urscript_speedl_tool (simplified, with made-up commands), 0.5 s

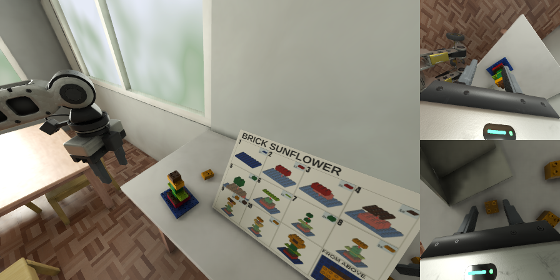R 445 468 103, -30 88 36, 78 0 63, 56. L -252 289 284, 0 100 1, 16 -1 99, 55. Base. Camera 1258, 0 57 82, 100 0 0

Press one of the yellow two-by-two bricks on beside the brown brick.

right: speedl(in_tool([-0.021, 0.005, 0.048, 0.00, 0.00, 0.01]), a=5)
right: rq_move(218)
left: speedl(in_tool([0.000, 0.000, 0.000, 0.00, 0.00, 0.00]), a=5)
left: rq_move(127)
set_base([0.000, 0.000, 0.000])
